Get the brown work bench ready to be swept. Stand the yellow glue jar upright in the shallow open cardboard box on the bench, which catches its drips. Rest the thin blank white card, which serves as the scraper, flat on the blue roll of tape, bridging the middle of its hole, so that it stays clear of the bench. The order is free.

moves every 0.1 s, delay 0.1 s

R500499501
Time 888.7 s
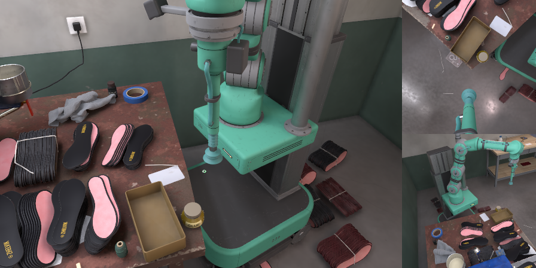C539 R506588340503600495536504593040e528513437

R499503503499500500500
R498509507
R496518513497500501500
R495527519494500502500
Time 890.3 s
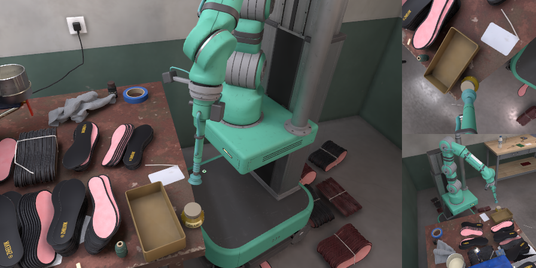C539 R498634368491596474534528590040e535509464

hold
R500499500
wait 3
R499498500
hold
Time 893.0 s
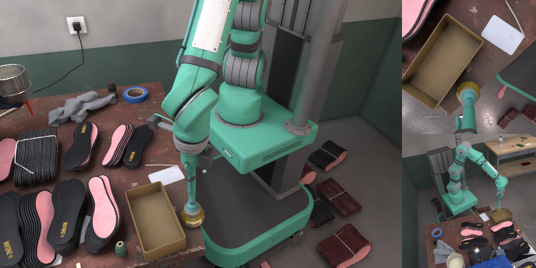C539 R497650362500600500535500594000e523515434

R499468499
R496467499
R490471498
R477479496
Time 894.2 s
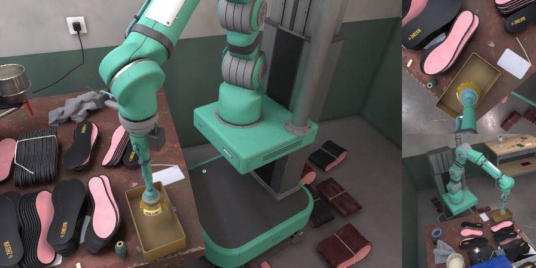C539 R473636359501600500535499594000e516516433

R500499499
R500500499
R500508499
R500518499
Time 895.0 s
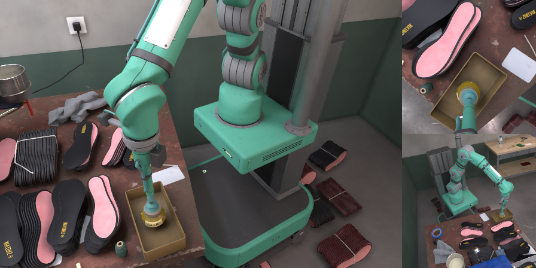C539 R473649359501600501535499594000e513519428

hold
R500501499499500500500
hold
hold
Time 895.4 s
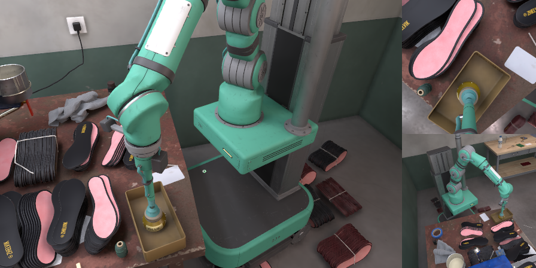C539 R473651359500600500535500594040e513520427

hold
hold
hold
R500493501
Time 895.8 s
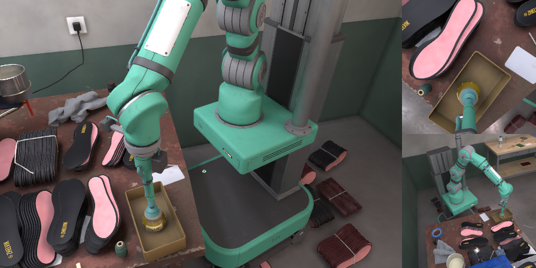C539 R473651359500600500535500594040e513520428

R500485501
R500475504499500501500
R501467508498500501500
R502468518497500502500
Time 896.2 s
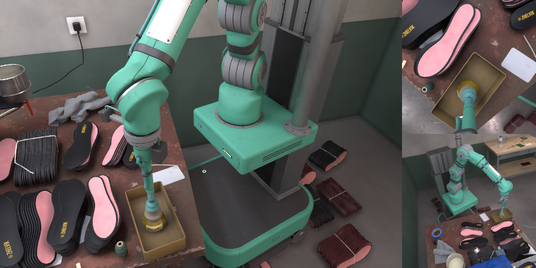C539 R474641360499600498535502594040e516516434

R503475528497500502500
R504485539498500502500
R505494546498500501500
R505501549500500500500
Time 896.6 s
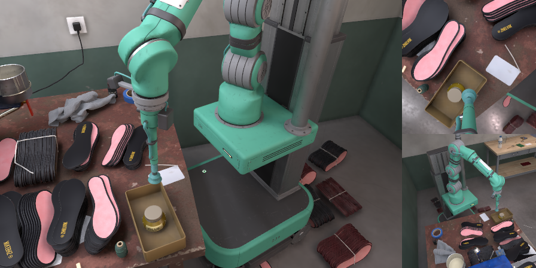C539 R475635376496600493535508593040e525511451

R504505548
R504509541504500498500
R504509534505500497500
R502508523505500497500
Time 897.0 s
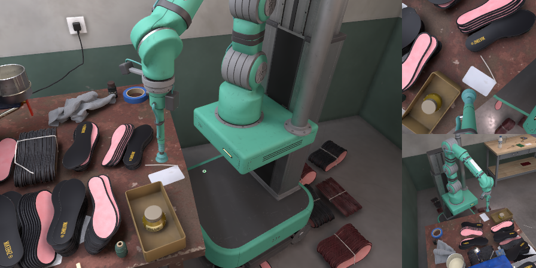C539 R477638394498600497535504594040e529509459

R501504515
R501502507502500499500
hold
hold
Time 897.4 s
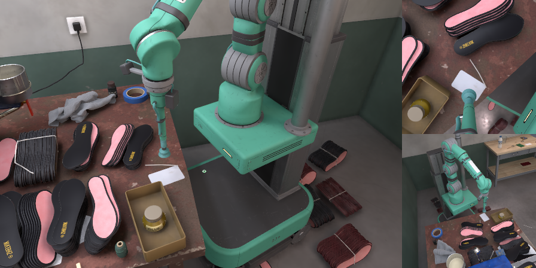C539 R477639398500600500535500594040e529509459

hold
R499508501
R499518501
R500531500
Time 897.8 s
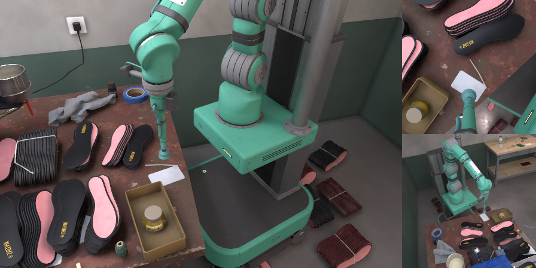C539 R477643398500600500535500594040e527510457

R500540500
R500537500
R500528500500501501460e485504483
R500519501e489502488
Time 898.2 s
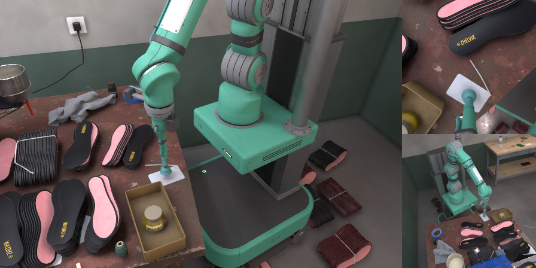C539 R477658398500600501536499593040e520512448

R500512501e493502493
R500506501e497502498
Re499501500
hold
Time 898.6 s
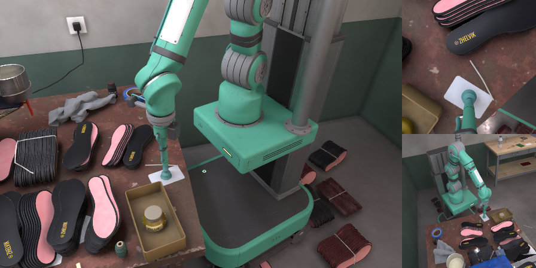C539 R477662398500600500536500593000e518513446

hold
R500496500
R500490500
R500480500
R499473501
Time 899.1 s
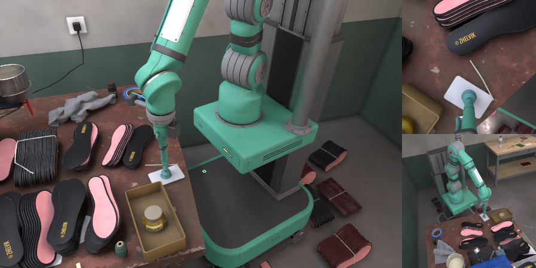C539 R477659398500600500536500593000e521512449

R498468504
R498467506
R498474506
R498483506
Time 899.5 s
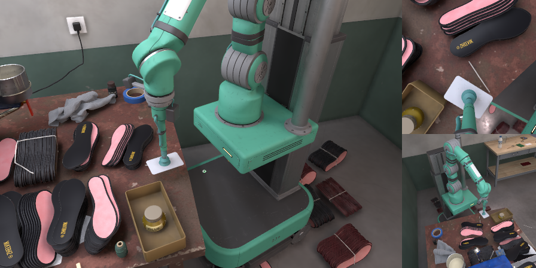C539 R477646399499600500536501593000e527509457

R499492504
R499497501
hold
hold
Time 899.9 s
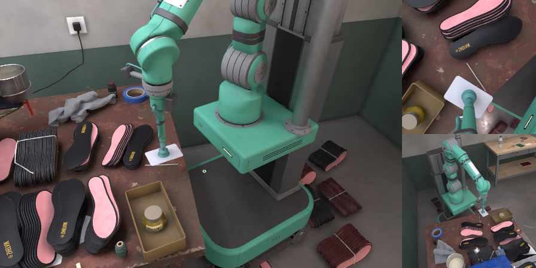C539 R476643401500600500536500593000e528509458

R497495508
R493490517
R488487530
R485486542
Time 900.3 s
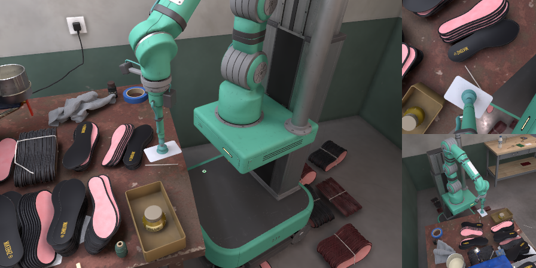C539 R474640406500600500536501593000e531509462

R483488549
R481491552
R480495553
R480498553
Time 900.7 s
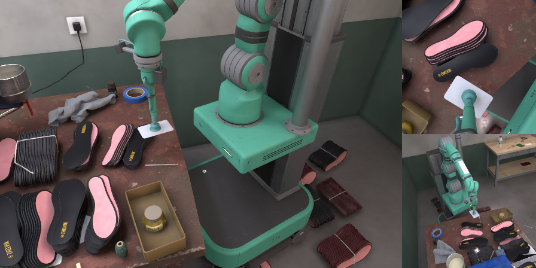C539 R466636427500600498536501593000e538508468

R481500553
R480500554
R480500554
R480500553
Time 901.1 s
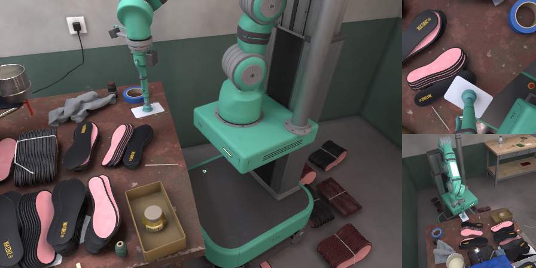C539 R458636450500600498536501593000e537508467

R480500553
R480500554
R480501554
R480502553
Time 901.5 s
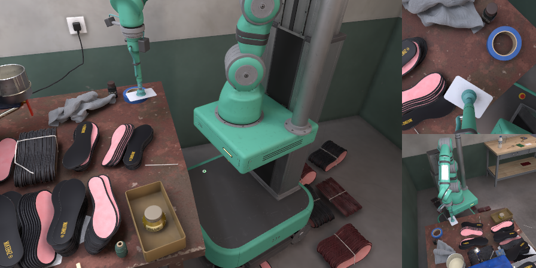C539 R449635473500600498536501593000e529509467

R480506553
R481509552
R483514546
R485517537
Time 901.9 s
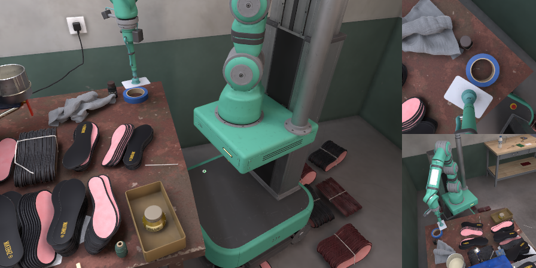C539 R441638495500600499536501593000e517511473

R490516525
R494511515
R497506507
hold
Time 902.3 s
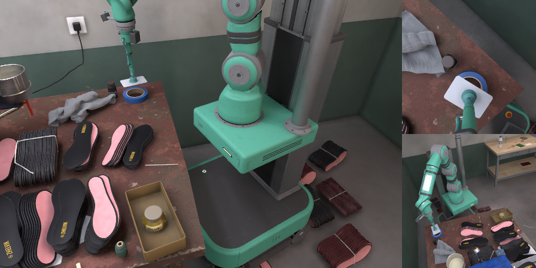C539 R437644505500600500536500593000e510513476

hold
hold
R500507499
R501515499
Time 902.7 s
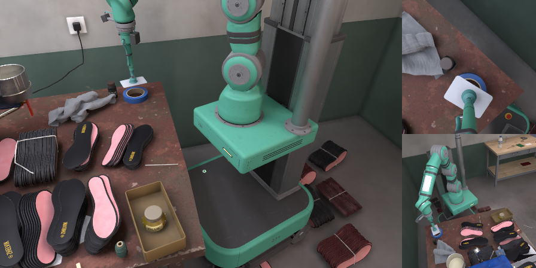C539 R437645505500600500536500593000e509513477

R501521498
R500523498
R500519498
R500511499500500500530
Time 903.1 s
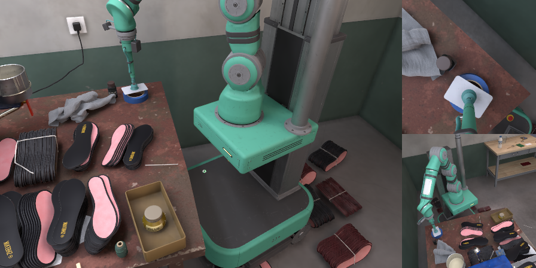C539 R437654504500600500536500593000e504515478

R501505500
hold
hold
hold
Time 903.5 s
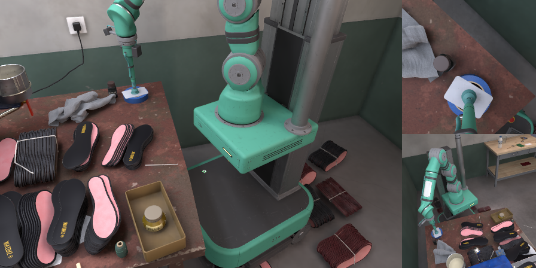C539 R437656504500600500536500593040e504515479

R500499500
hold
hold
hold
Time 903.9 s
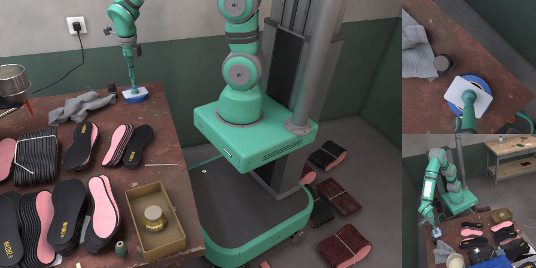C539 R437656504500600500536500593040e504515479

R500494500
R500486500500500501500
R500475500501500504500
R500465500503500508500
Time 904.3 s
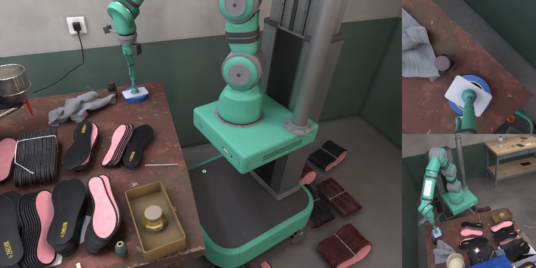C539 R437652504499600500536500593040e509513477

R500460500505500511500
R501458499505500514500
R500459499505500514500
R500462500505500512500
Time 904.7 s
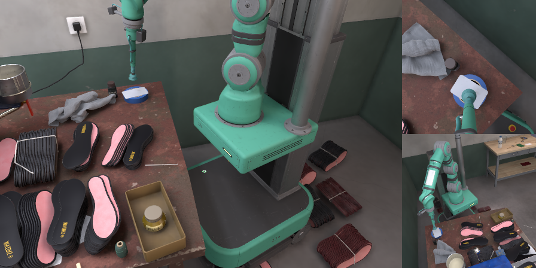C539 R438635504480598507536501593040e531509468

R499471500504500508500
R500480500502500505500
R500490500
hold
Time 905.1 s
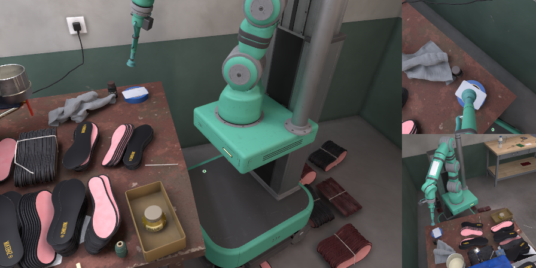C539 R438624504469594512536500593040e541509464

hold
hold
hold
hold
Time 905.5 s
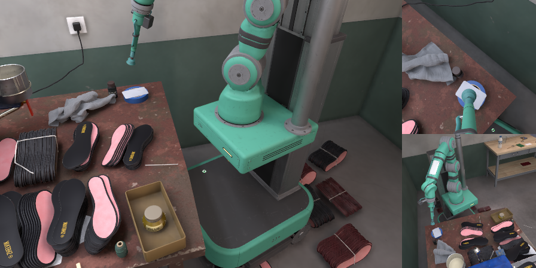C539 R437624504470595511536500593040e541509464

hold
hold
hold
hold
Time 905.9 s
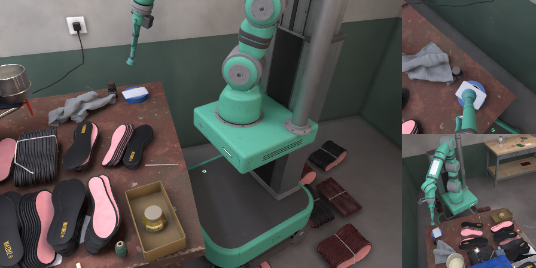C539 R437624504470595511536500593040e541509464

hold
hold
hold
hold
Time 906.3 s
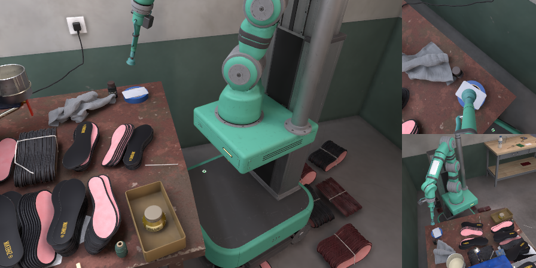C539 R437624504470595511536500593040e541509464

done
